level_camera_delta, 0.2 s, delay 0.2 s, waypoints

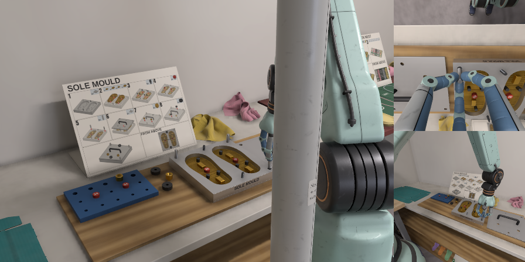R 249 567 1003, 0 100 1, -100 0 -8, 6, tips 0 -10 146, 10 6 146, -10 6 146. Base. Camera 657, 1 44 90, 100 -3 0

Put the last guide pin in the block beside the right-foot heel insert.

R500505500499499501494t500512494i485491490m515491490 B500500500
